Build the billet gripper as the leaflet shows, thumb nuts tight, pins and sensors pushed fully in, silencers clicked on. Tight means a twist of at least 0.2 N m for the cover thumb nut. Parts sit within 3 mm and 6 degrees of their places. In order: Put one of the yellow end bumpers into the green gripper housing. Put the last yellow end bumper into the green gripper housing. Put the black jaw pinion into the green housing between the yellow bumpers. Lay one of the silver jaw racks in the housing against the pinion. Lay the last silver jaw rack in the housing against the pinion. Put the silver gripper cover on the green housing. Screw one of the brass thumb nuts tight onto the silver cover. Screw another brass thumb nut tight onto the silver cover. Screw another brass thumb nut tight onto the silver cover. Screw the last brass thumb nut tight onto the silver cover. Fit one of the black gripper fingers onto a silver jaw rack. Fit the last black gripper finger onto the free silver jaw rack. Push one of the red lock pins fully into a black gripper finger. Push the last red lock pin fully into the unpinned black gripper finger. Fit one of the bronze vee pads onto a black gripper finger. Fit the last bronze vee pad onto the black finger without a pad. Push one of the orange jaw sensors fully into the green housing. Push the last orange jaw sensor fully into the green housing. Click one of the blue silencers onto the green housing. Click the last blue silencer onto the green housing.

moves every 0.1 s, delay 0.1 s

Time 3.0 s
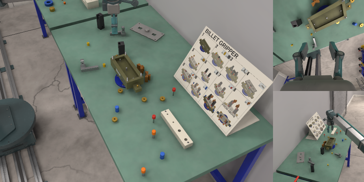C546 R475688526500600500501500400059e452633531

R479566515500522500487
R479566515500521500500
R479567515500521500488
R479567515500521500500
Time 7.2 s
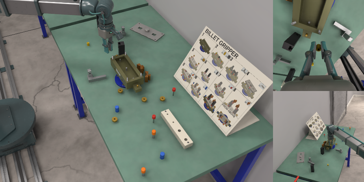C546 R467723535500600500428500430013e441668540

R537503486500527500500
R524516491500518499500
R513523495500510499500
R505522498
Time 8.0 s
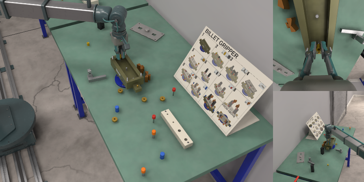C546 R480730530500600500410500457013e456673535

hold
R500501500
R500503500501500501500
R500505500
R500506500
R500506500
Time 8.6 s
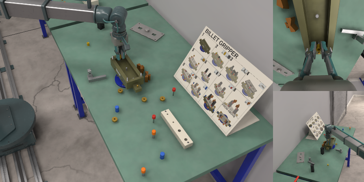C546 R480731530499600501410500457013e456674535

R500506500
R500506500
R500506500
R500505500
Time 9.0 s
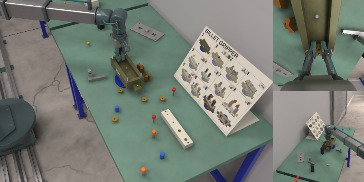C546 R480733530499600501410500457013e456676534

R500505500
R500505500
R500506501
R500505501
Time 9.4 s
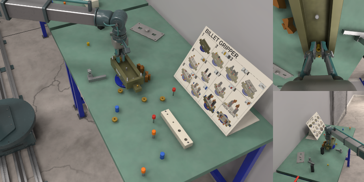C546 R480735530499600501410500457013e456678534

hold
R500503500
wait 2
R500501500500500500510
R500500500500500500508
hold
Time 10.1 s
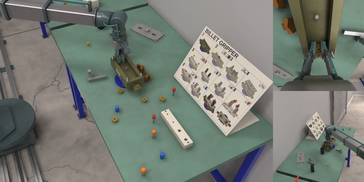C546 R480736530500600501410500457013e456679534

hold
hold
hold
hold
R500494500
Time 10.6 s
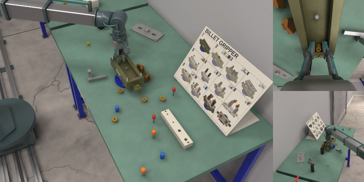C546 R480736530500600501410500457021e456678534

R500488501
R499476501
R498469503
R492467509500499500500
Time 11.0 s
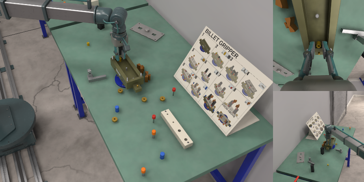C546 R480730530500600501410500457021e456675535

R485473517500498500500
R474488528500497500500
R465503538500496500503
R458514545500495500500
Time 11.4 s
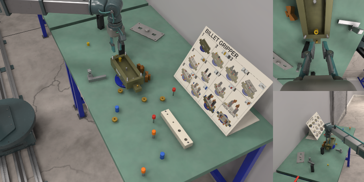C546 R474722537500600501411500455021e451666540

R455519550500494500500
R454521551500493500500
R453522551500493500500
R453522551500492500500
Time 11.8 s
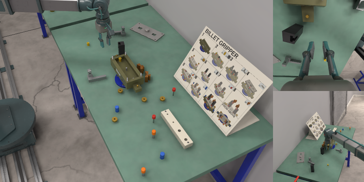C546 R460728553500600500414500449024e435672555

R454522551500492500500
R454522550500492500503
R456521549500492500500
R461521543501493500500
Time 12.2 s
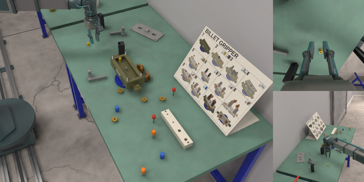C546 R443736572500600500420500441024e418679572

R468520535501494500500
R479516523501495500500
R487512514
hold
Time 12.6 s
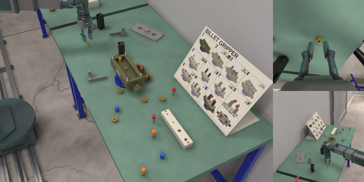C546 R431744586500600500425500434027e406685583

hold
hold
R500507500
R500514500
R500519500
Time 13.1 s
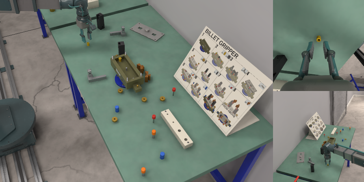C546 R430745587500600500425500433027e405686584

R500518499
R500512499
hold
hold
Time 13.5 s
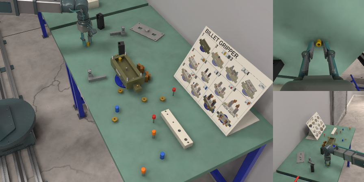C546 R430752587500600500425500433027e405692584

R499500500499500500480
hold
hold
hold
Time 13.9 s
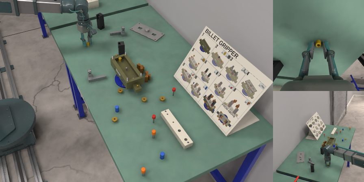C546 R430752587500600500425500433025e405692584

hold
hold
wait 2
R500495500
R501488500
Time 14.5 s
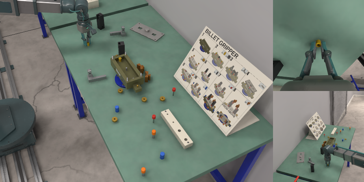C546 R430752587500600500425500433012e405692584

R501476499
R502466497
R508461490500501500500
R515462480500503500500
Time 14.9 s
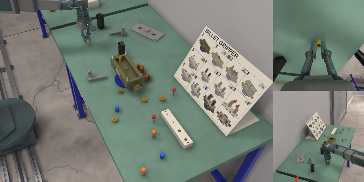C546 R430745587500600500425500433012e405686584

R526468467500505501500
R534475456500506501500
R540481448500507500500
R543485444500507500500
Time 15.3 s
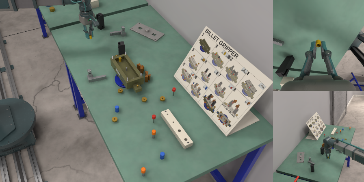C546 R438732576500600500422500437012e413675575

R544486442500507500500
R544486442499507500500
R544486442499506499500
R544486442499505499500
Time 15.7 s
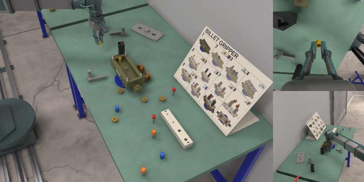C546 R453727555499600500417500445012e429671557

R544486442500505500500
R544486442500505500500
R544485442499505500500
R544485442499504500500
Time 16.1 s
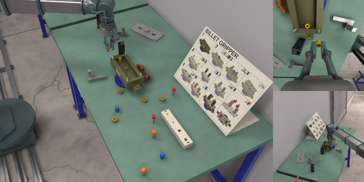C546 R469722534500600500413500450012e445666538

R544486442499504500500
R544487442500503499500
R540492447500503499500
R534499455
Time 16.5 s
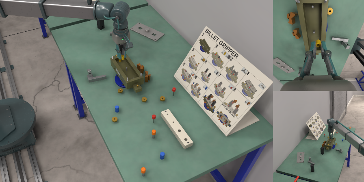C546 R485716513499600500411499455012e461661519

R525512467499502500500
R517523478
R508531489
R503533496
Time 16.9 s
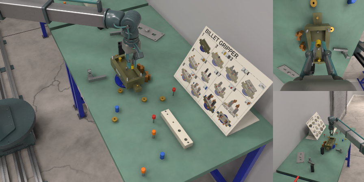C546 R495719499500600500410500457012e471664507

R500526499
R500519500
R500509500
hold
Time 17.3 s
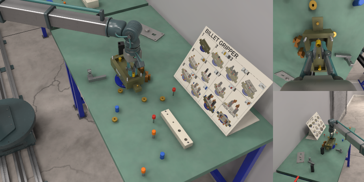C546 R496729498500600499410499457012e472673506

hold
hold
R500501501
R499503501
R499505501
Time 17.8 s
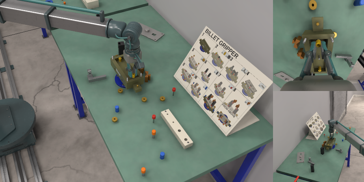C546 R496730498500600499410500457012e472673506

R500506501
R500506500
R500506500
R500506500
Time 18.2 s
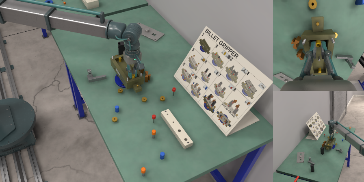C546 R496732498500600499410500457012e472675506

R500506500
R500506500
R500506500
R500505500
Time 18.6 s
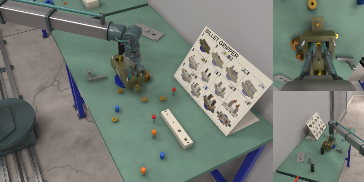C546 R496735498500600499410500457012e472677506

R500505500
R500504500
hold
hold
R500502500500500500510
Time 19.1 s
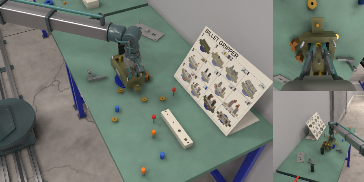C546 R495736498500600499410500457012e472679506

R500500500500500500509
hold
hold
hold
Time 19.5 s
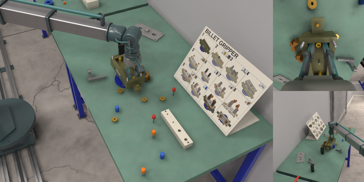C546 R496736498500600499410500457022e472679506

hold
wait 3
R500495500
R500489501499499500500
R500483504498494501500
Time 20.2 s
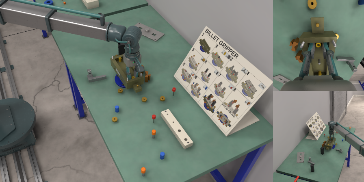C546 R496735498500600499410500457022e472678506

R500480509496487502500
R500481516492476505500
R499484523488467509503
R499489529485459513500
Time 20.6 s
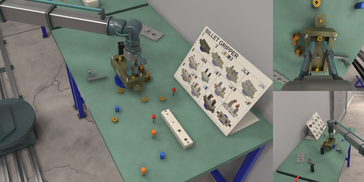C546 R496729501498600494417495444022e473672511

R499492532484455517500
R499495533484453522500
R499495533484454526500
R500496534484456529500
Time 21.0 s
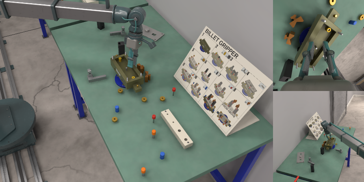C546 R495725512488595472461469413025e478672533

R500495534485459532503
R500496534486462534500
R499495534487464537500
R499495534489468538500
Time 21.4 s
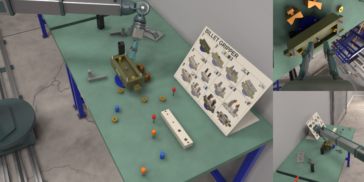C546 R495724524476580445524450417028e484678557

R499494534490471540503
R500495534491475540500
R500497533493477539500
R500503530495481534500
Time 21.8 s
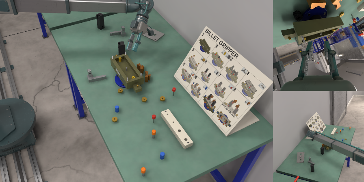C546 R495722536467557425574466441031e489688578

R500511524496484528500
R500522516498490519500
R500532510499495512500
R500539504499499506500
